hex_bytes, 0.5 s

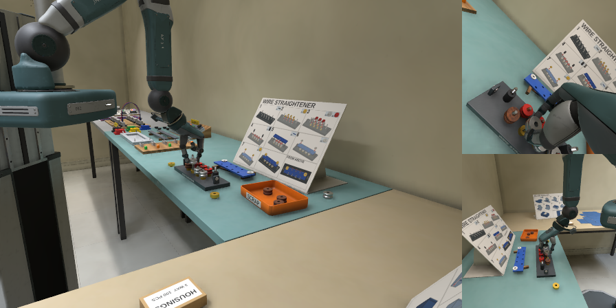R -133 263 1002, 0 100 0, 83 0 55, 13, tips 15 26 125, 15 64 126, 7 44 65. Base. Camera 331, 0 24 97, 100 0 0

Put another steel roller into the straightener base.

8047FF8A8800800800FFF800800800800800800800800800800800800
